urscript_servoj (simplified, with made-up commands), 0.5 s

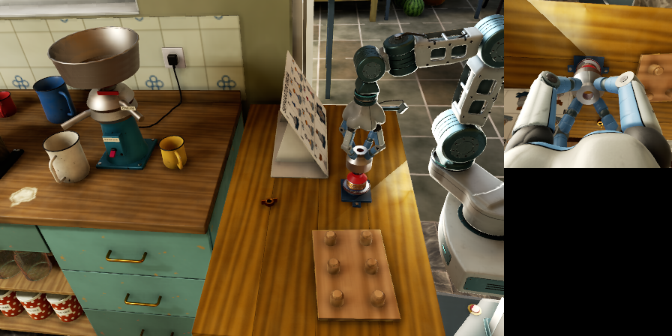R joints 55 -64 -14 120 0 74 -43, 408 -93 1016, 0 0 -100, 61 79 0, 36, tips 0 -27 156, 27 0 156, 0 27 156, -27 0 156. Torso joints 547. Base. Camera 441 922 1769, 21 -75 -63, -97 -22 -7
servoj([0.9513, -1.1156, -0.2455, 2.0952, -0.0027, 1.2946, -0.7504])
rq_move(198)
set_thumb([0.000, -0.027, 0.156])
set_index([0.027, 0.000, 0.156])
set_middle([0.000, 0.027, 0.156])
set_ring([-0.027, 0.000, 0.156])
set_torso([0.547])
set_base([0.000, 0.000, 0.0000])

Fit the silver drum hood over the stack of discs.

servoj([0.9505, -1.1189, -0.2286, 2.1386, 0.0027, 1.2367, -0.7512])
rq_move(222)
set_thumb([0.000, -0.018, 0.152])
set_index([0.007, 0.001, 0.146])
set_middle([0.000, 0.008, 0.147])
set_ring([-0.007, 0.001, 0.146])
set_base([0.000, 0.000, -0.0003])
